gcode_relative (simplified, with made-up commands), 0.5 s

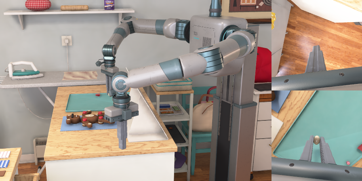R 471 -431 80, 0 0 -100, 15 -99 0, 19. L 756 329 110, 0 0 -100, -99 -15 0, 0. Base. Camera 1329 1540 736, -44 -85 -29, -89 46 -1

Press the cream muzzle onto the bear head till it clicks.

T1 G91 G1 X103.7 Y67.5 Z7.8 A0.4 B0.2 C-9.9 S13.8
T2 G91 G1 X0.0 Y0.3 Z-0.1
